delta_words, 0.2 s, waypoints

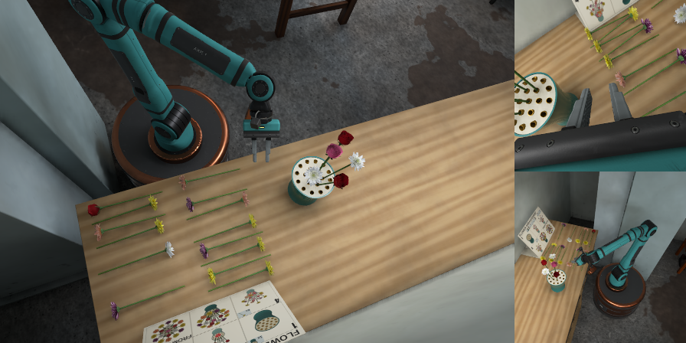R 120 966 431, 7 68 -73, -100 10 -1, 28. Base. Camera 1968, 10 92 37, 99 -11 0

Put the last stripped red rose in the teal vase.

R left 119 down 25 near 28 tipaway 15 cw 15 tipright 7 B500500500
